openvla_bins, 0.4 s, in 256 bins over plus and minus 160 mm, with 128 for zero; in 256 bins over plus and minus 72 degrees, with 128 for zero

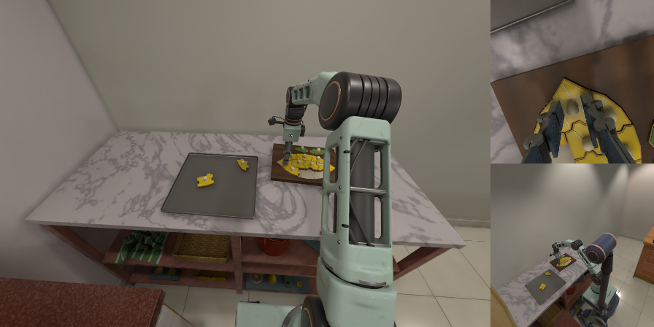R 182 -24 816, 1 73 68, 17 -67 72, 27. Base. Camera 583, 0 -74 -67

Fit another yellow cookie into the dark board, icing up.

113 108 111 128 136 135 50 128 128 128
